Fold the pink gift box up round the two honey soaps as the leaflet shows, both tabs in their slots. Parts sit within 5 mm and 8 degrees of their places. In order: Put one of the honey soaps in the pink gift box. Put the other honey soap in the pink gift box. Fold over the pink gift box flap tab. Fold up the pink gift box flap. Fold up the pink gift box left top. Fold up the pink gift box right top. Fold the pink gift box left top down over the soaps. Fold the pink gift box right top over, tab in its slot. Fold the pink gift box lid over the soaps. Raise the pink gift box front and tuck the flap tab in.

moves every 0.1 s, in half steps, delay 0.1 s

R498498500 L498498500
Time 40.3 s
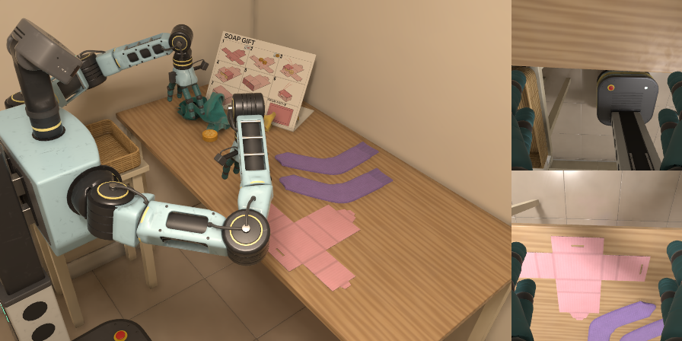C537 R500691491500600500436500577112t519434631i519566631m481566631r481434631e500669421 L449696598500600500564500423112t519566631i519434631m481434631r481566631e376666590

R498496500 L498496500
R498486500e500488502 L498486500e504488501
R499474498e500474502 L499474498e502474500
R499458498e500458500 L499458498e502458500
R497446497e501452504 L497446497e504452499
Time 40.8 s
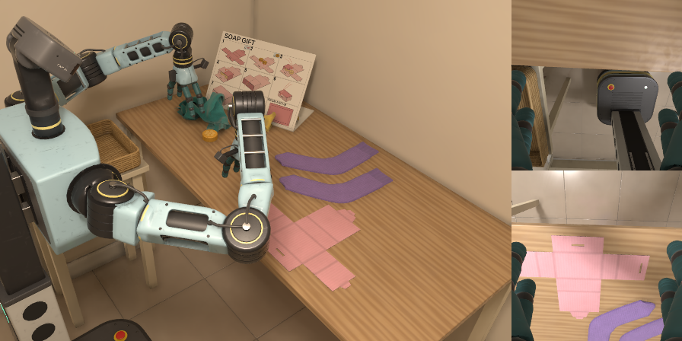C537 R500689491500600500436500577112t519434631i519566631m481566631r481434631e500665421 L449693598500600500564500423112t519566631i519434631m481434631r481566631e377662590

R496442499e501452506 L496440499e504450499
R498442500e501450506 L498440500e504448499
R498442500e501446504 L498442500e504444499
R498450500e500450502 L499450498e502450499
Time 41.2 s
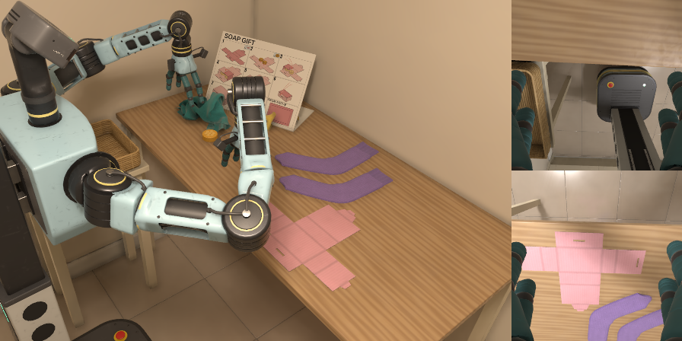C537 R500679491500600500436500577112t519434631i519566631m481566631r481434631e500656422 L449683598500600500564500423112t519566631i519434631m481434631r481566631e377653590

R499448498e500450502 L499448498e502450499
R499448498e500448502 L498448500e502448499
R499442498e499442504 L498442500e504442501
R498444500e500444502 L496444499e502444499
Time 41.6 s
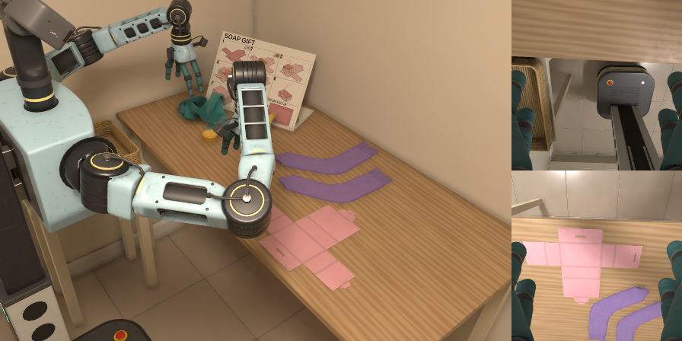C537 R500670491500600500436500577112t519434631i519566631m481566631r481434631e500647422 L449674598500600500564500423112t519566631i519434631m481434631r481566631e377644590

R498442500e499442504 L497442497e502442500
R498442500e499442504 L497442497e504442501
R498440500e499442504 L498442500e504442501
R497442497e500444502 L498444500e504444499
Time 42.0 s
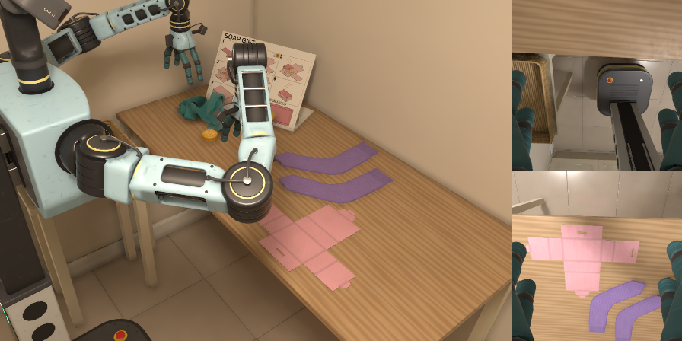C537 R500660491500600500436500577112t519434631i519566631m481566631r481434631e500637422 L449664598500600500564500423112t519566631i519434631m481434631r481566631e377634590

R497446497e500446500 L498448500e502446499
R499456498e499448498 L499454498e500450500
R498468500e500462500 L499466498e502462499
hold
